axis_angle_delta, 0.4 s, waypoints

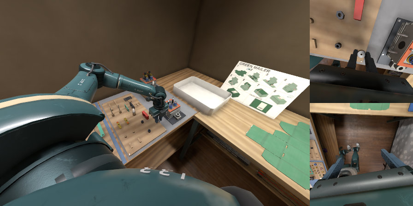R 367 -310 493, 0 0 -100, 0 -100 0, 110. L 439 292 55, 0 0 -100, 97 -26 0, 23. Base. Head 38 42. Camera 95 52 579, 58 46 -67, 62 -79 0

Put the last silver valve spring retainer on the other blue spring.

right position: 0.0 0.0 0.0
left position: 7.5 -0.4 5.8; rotation: 0.56 0.45 -0.69 0.1; gripper: 1.8
base: 0.0 0.0 0.0
head: -0.1 0.0
